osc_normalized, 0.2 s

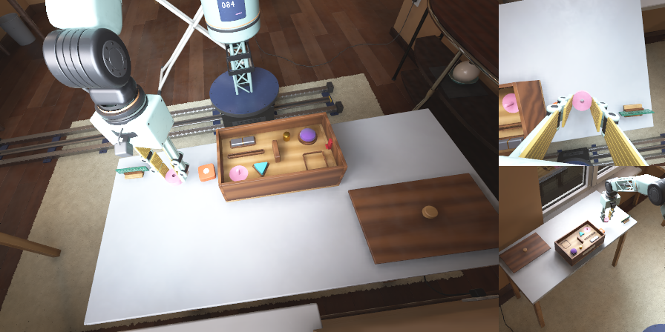R 987 -248 829, 1 0 -100, -31 -95 0, 46. Camera 1353 -27 1363, -54 -2 -84, 13 99 -10

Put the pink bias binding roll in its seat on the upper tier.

[0.034, 0.226, 0.196, -0.002, -0.011, -0.149, 0.52]
